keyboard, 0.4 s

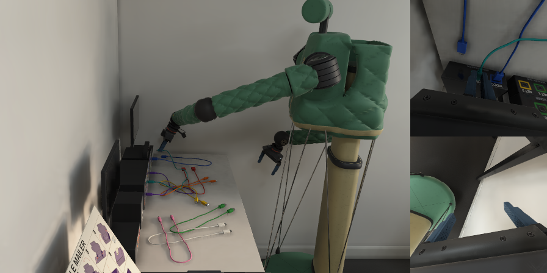R 405 894 2240, -31 93 19, -61 -34 72, 110. L -225 814 2260, -45 89 -3, 7 0 -100, 11. Base. Camera 889, 1 31 95, 100 -4 0

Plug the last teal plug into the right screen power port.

L> a20 f27 s1 x11
